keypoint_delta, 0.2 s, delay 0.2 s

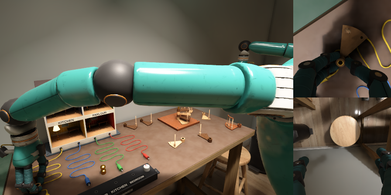R 620 226 1064, 0 100 0, -84 0 -54, 126, tips 0 -75 146, 12 74 147, -12 74 147. L -337 383 393, 0 100 0, -1 0 100, 8, tips 0 13 145, 12 -12 147, -12 -13 147. Base. Camera 1183, -1 29 96, 100 2 0

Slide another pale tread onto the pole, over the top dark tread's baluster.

R500500500 L500498500500500491500500508t500494498i500504498m500506497
